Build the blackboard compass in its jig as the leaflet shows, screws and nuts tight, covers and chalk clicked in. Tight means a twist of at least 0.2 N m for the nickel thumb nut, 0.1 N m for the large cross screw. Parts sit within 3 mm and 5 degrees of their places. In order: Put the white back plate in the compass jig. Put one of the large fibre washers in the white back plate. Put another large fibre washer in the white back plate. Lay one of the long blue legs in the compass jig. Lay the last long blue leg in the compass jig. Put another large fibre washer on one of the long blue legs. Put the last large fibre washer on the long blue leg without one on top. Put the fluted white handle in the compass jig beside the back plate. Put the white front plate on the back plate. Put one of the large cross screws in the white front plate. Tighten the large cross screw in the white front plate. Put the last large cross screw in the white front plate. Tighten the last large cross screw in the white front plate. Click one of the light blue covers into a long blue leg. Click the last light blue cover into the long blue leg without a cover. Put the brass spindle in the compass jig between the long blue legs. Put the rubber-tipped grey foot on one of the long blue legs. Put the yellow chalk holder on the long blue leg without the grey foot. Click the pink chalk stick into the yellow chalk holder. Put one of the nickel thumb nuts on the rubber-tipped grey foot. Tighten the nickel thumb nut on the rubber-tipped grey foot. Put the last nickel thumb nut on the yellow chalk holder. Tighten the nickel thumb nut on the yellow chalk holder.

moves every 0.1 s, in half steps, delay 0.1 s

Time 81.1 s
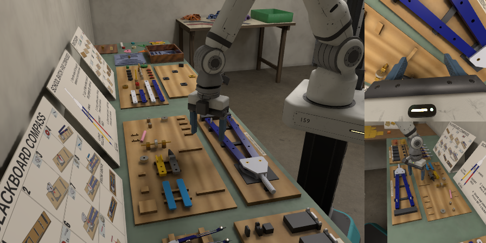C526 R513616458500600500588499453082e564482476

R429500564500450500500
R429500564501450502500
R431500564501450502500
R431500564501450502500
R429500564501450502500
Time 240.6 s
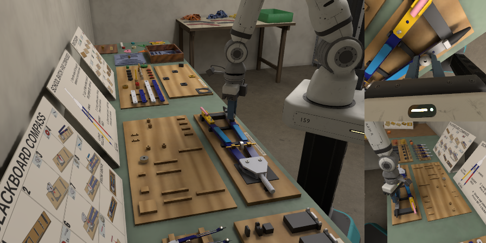C526 R542620498500600500540500592024e574474496

hold
hold
R500500500500526500500
R500500500500570500500
R500500500500604500500
R500500500500616500500
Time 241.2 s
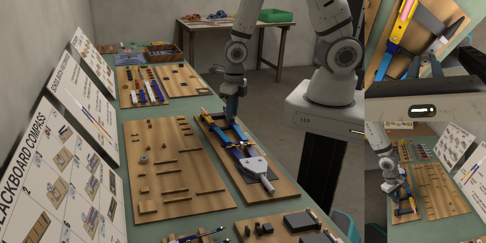C526 R542620498501600500574499567023e574474496

R500500500500616500500
R500500500498616501500
R500500500498618501500
R500500500500618500500
R500500500500618500500
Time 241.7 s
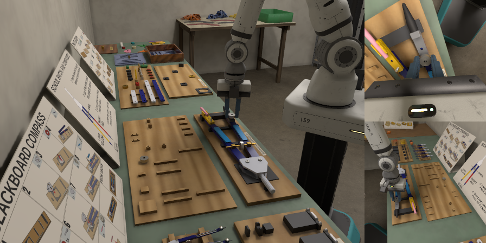C526 R542621498501600500595500469023e574474496

R499500498500618500500
R500500500498618501500
R500500500498618501500
R500500500500618500500
R500500500500616500500
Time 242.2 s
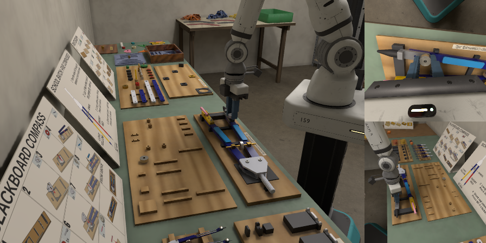C526 R542621498501600500519500402023e574474496

R500500500500616500500
R500500500500618500500
R500500500500618500500
R498500501498618501500
R498500501498618501500
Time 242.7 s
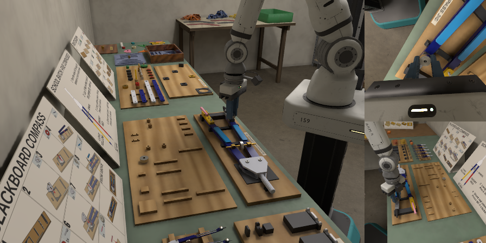C526 R542621498500600500424500435023e574474496

R500500500500618500500
R500500500500618500500
R500500500500618500500
R500500500500616500500
R500500500500616500500
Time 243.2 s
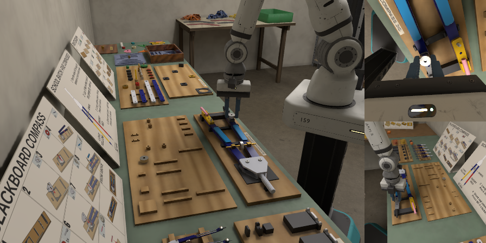C526 R542621498501600500406501534023e574474496

R501500502500618500500
R501500502500618500500
R500500500500592500500
R500500500500548500500
hold
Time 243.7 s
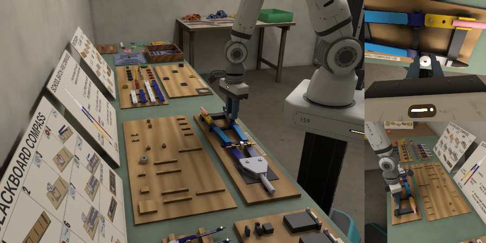C526 R542621498501600500463500593023e574474496

hold
hold
R500500500500500500515
R500500500500500500510
hold
hold
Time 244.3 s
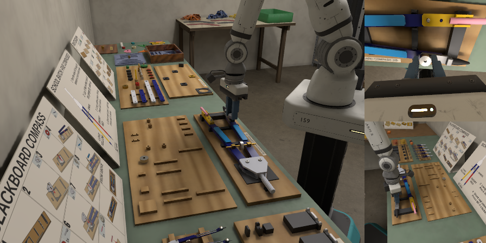C526 R542621498501600500464500593036e574474496

R500500500500474500500
R500500500500430500500
R500500500500396500500
R500500500500384500500
R500500500500382500500
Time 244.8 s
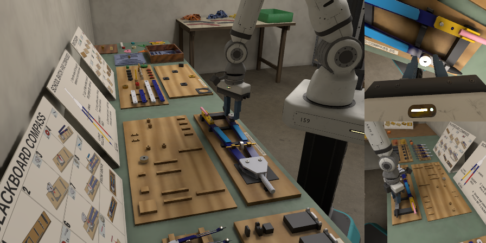C526 R542621498501600500421500562033e573475496

R500500500500382500500
R500500500500382500500
R500500500500382500500
R500500500500382500500
R500498500500384500500
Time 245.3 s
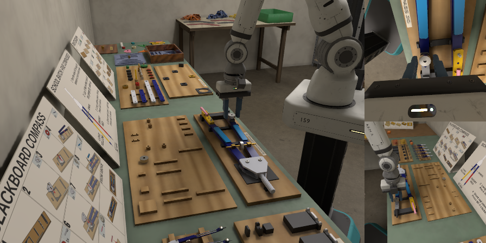C526 R542621498500600500408500461033e573475496

R500498500500384500500
R500500500500382500500
R500500500500382500500
R500500500500382500500
R500500500501382502500
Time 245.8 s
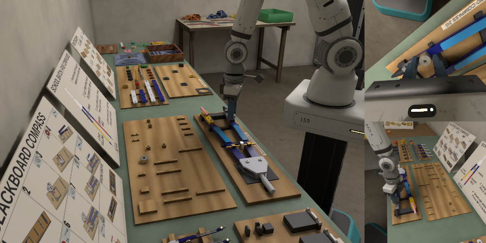C526 R542621498501600500488500401033e574474496

R500500500501382502500
R500500500500384500500
R501500502502384499500
R501500502502382499500
R500500500500382500500
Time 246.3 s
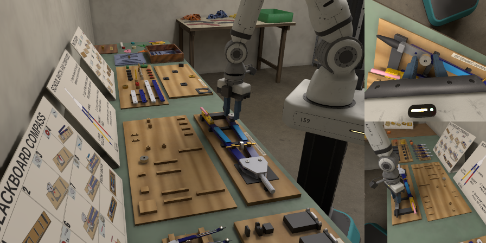C526 R542621498501600500581500441033e573475496

R499498498500382500500
R500498500500382500500
R500500500500382500500
R500500500500384500500
R498500501501384502500
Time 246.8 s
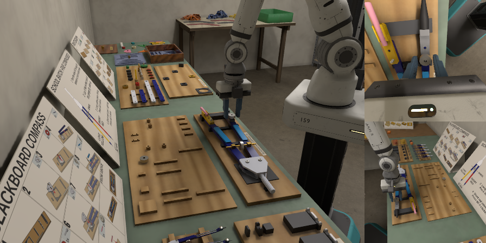C526 R542621498501600500591499542033e573475496

R500500500500382503500
R500500500500408500500
R500500500500454500500
R500500500500486500500
hold
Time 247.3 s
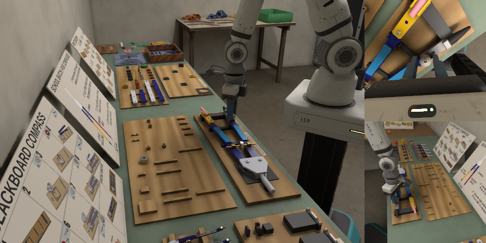C526 R542621498500600500540500592033e574475496

hold
R500500500500502500467
hold
hold
hold
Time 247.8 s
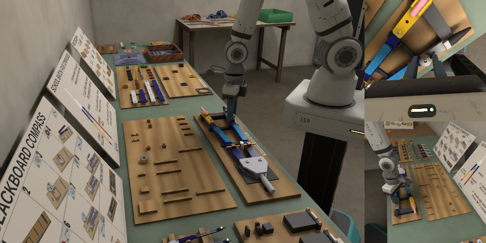C526 R542621498500600500540500592024e573475496

hold
hold
R500498500500524500500
R500498500500570500500
R500500500500604500500
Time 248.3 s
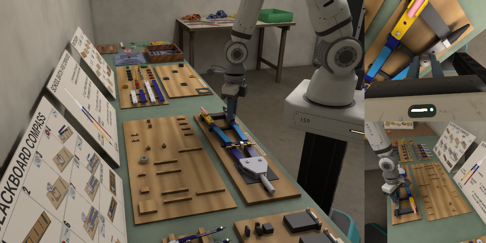C526 R542621498500600500559500581023e574474496

R500500500499616498500
R500498500499618498500
R500498500500618500500
R502500499500618500500
R499500498498618501500
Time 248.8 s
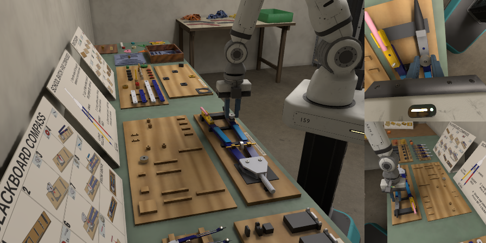C526 R542621498501600500599499489023e573475496

R500500500500616500500
R500500500500616500500
R500498500500618500500
R500498500500618500500
R500500500498618501500
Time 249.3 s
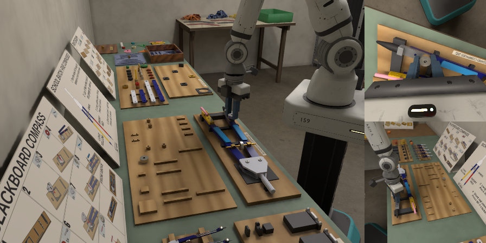C526 R542621498501600500540500408023e573475496

R500500500498618501500
R500498500500618500500
R500498500500618500500
R500500500498618501500
R500500500498616501500
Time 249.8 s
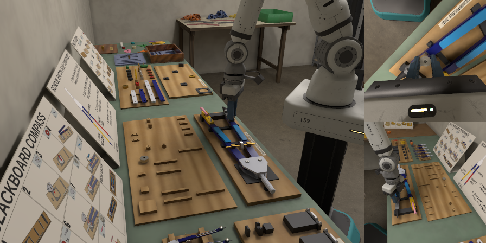C526 R542621498500600500439500421023e573475496

R500498500500616500500
R500498500500618500500
R500500500498618501500
R501500502498618501500
R501498502500618500500
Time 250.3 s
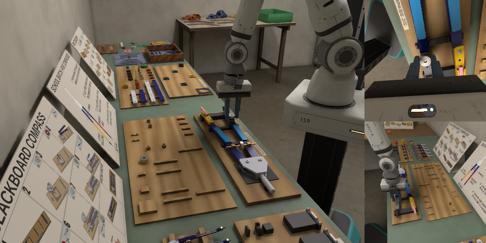C526 R542621498500600500401500514023e573475496

R498498501500618500500
R498500501500616500500
R500500500498618501500
R501498502500592500500
R500498500500548500500
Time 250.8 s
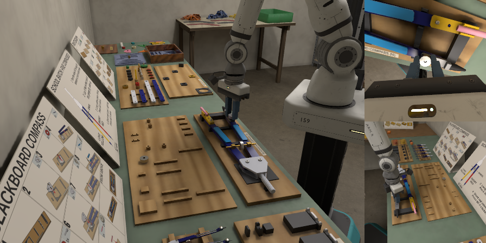C526 R542621498501600500458500591023e573475496

hold
R500500500
hold
R500498500500500500514
R500498500500500500510
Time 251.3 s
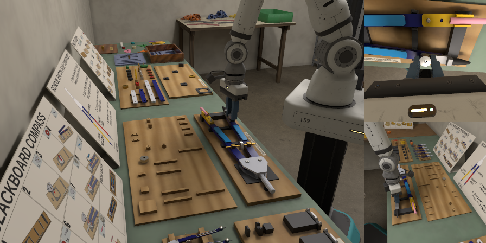C526 R542621498501600500464500593025e573475496

hold
hold
R500500500500474500500
R500500500500428500500
R500500500500396500500
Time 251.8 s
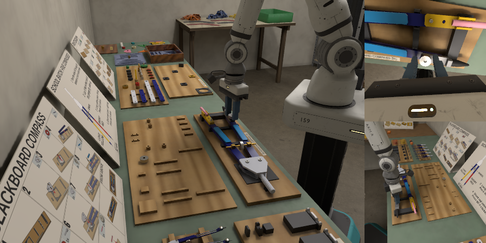C526 R542621498501600500443500582033e573475496

R500500500500384500500
R500500500500382500500
R500500500500382500500
R500500500500384500500
R500500500500384500500
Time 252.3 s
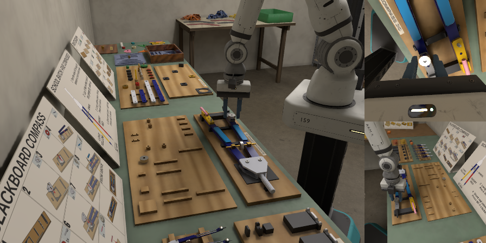C526 R542621498501600500400501492033e573475496

R500500500500382500500
R500500500500382500500
R501500502500382500500
R501500502500382500500
R500500500500382500500
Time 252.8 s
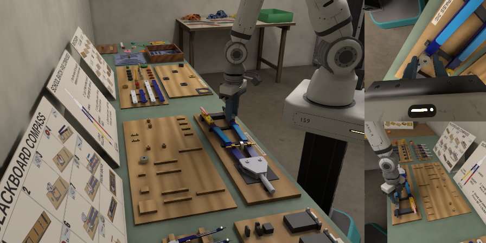C526 R542621498500600500458500409033e573475496

R500498500500384500500
R500498500500384500500
R500500500501382502500
R500500500501382502500
R500500500500382500500
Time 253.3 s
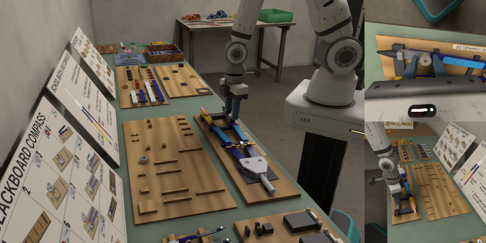C526 R542621498500600500558500419033e573475496

R500500500500382500500
R500500500500382500500
R500500500501384502500
R500500500501384502500
R500500500500382500500
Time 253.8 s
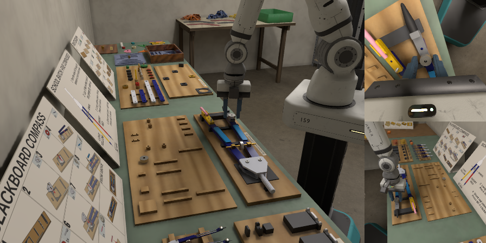C526 R542621498500600500599500511033e573475496

R500500500502382499500
R500500500500382500500
R500498500500382500500
R500498500500408500500
R500500500501454502500
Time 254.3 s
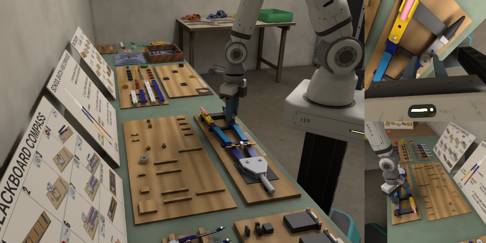C526 R542621498501600500545500590033e573475496

hold
R500500500500500500500
hold
hold
R500500500500500500467
hold
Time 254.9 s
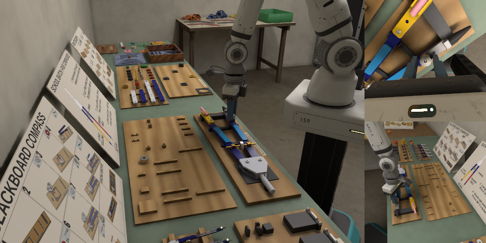C526 R542621498500600500540500592033e573475496

hold
hold
hold
hold
R500500500500526500500
R500500500500570500500
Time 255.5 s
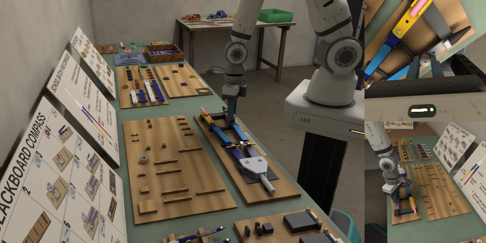C526 R542621498500600500545500589023e573475496

R500500500500604500500
R500500500500616500500
R500500500498618501500
R500500500498616501500
R500500500500616500500
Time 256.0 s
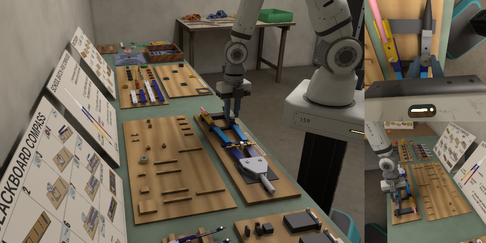C526 R542621498500600500599500511023e573475496

R500500500500618500500
R500500500498618501500
R500500500498618501500
R500500500500618500500
R499500498500618500500
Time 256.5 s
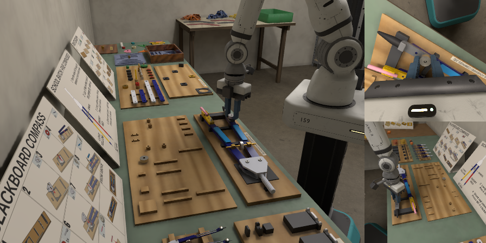C526 R542621498501600500558500418023e573475496

R499500498500618500500
R500500500500618500500
R500500500500616500500
R500500500500616500500
R500500500500618500500
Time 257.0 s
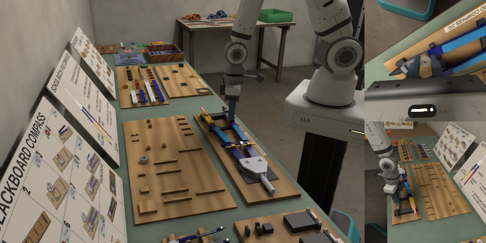C526 R542621498501600500458500409023e573475496

R500500500500618500500
R500500500498618501500
R501500502500618500500
R501500502500618500500
R498500501500618500500
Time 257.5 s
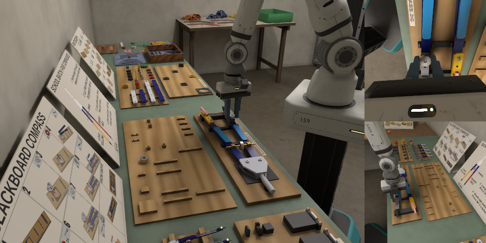C526 R542621498501600500400501493023e573475496

R498500501500618500500
R498500501500618500500
R501500502500616500500
R501500502500616500500
R500498500500592500500
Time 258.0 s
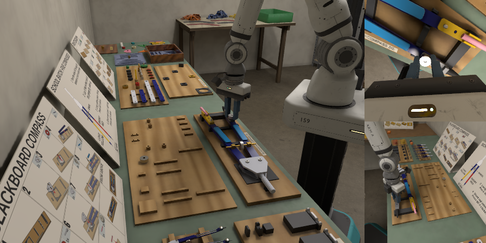C526 R542621498501600500444500583023e573475496

R500498500500548500500
hold
hold
R500500500500500500514
R500500500500500500510
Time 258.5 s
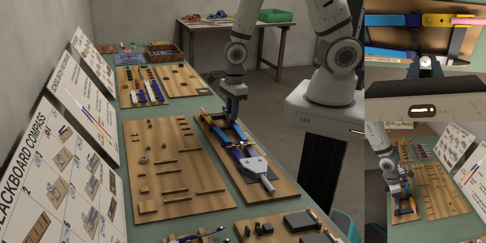C526 R542621498501600500463500593023e573475496

hold
hold
R500498500500492500500
R500500500500452500500
R500500500500410500500
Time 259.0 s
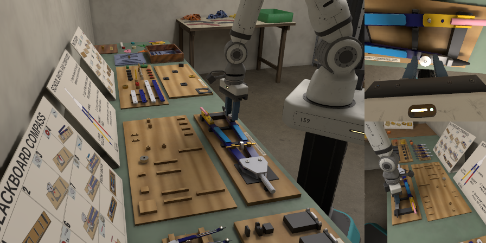C526 R542621498501600500451500587033e573475496

R500500500500386500500
R500500500500382500500
R500500500500382500500
R500500500500380500500
R500498500500380500500
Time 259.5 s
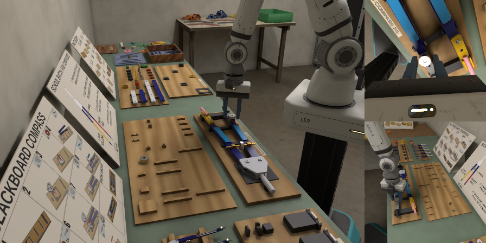C526 R542621498501600500400501501033e573475496

R500498500500382500500
R500500500500382500500
R500500500500380500500
R501500502500380500500
R501500502500382500500
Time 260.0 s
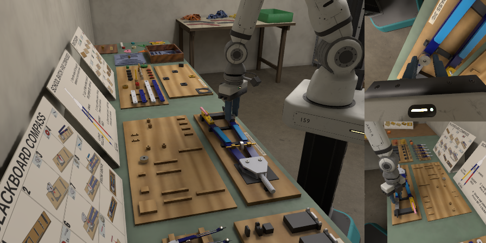C526 R542621498500600500451500413033e573475496

R500500500500382500500
R500500500500380500500
R500500500500380500500
R500500500501382502500
R500500500501382502500
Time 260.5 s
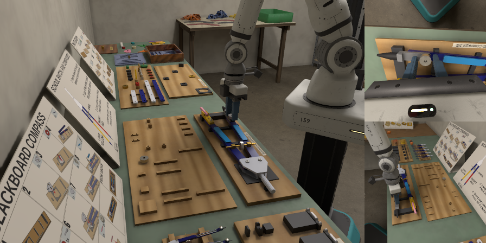C526 R542621498500600500553499415033e573475496

R500500500500380500500
R500500500502380499500
R500500500501382502500
R502498499501382502500
R500498500500390500500
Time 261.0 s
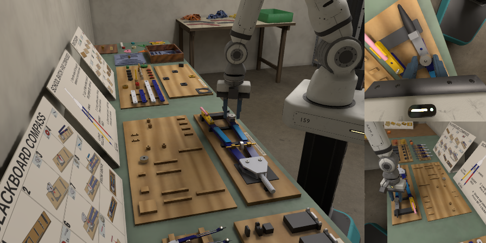C526 R542621498500600500600500506033e573475496

R500500500500428500500
R500500500500472500500
hold
hold
R500500500500500500467
hold
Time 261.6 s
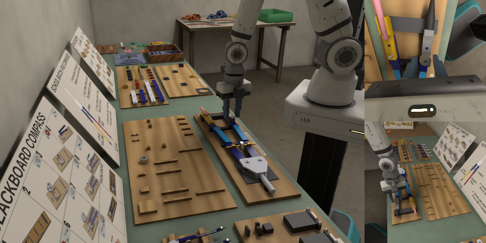C526 R542621498500600500593500537033e573475496

R500500500
hold
hold
hold
R500500500500508500500
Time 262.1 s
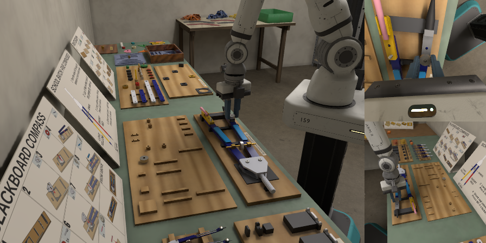C526 R542621498500600500593500537023e573475496

R500500500500546500500
R500500500500588500500
R500500500500610500500
R500500500500614500500
R500500500500614500500
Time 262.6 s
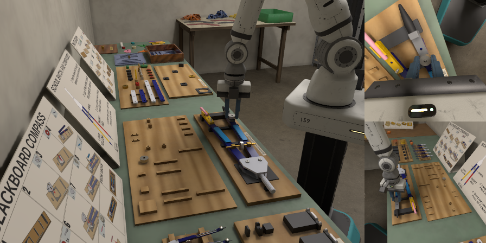C526 R542621498500600500594500466023e573475496

R500500500499614498500
R500500500499614498500
R500500500500614500500
R500500500500614500500
R500500500498614501500
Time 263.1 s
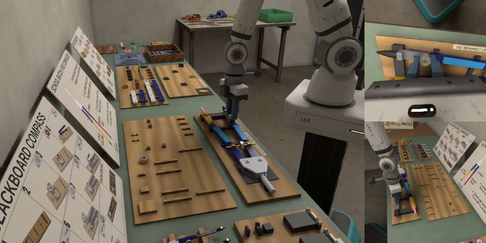C526 R542621498501600500510500400023e573475496

R500500500498614501500
R500500500500614500500
R500500500500616500500
R500500500498616501500
R500500500498614501500
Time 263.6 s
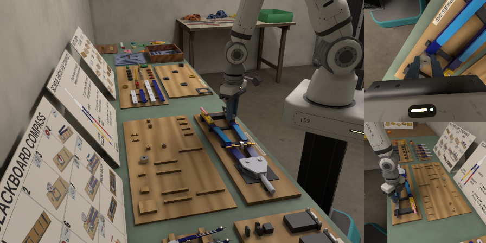C526 R542621498501600500426501433023e573475496

R500500500498610501500
R499500498498590501500
R499500498500570500500
R499500498500560500500
R500500500498558501500
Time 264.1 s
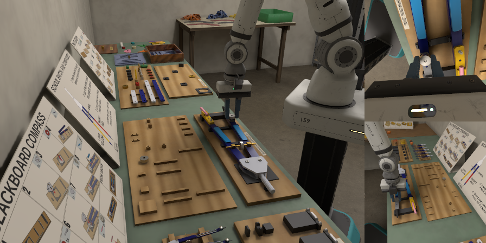C526 R542621498501600500400501502023e573475496

R500500500498556501500
R500500500500554500500
R500500500500536500500
hold
hold
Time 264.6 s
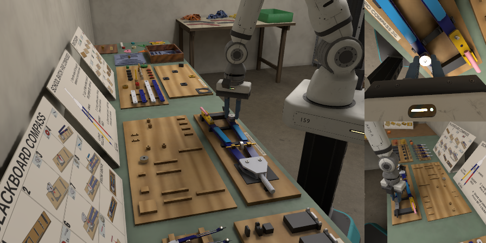C526 R542621498500600500407500536025e573475496

R498500501500500500515
R498500501500500500509
R500500500
hold
R499498498
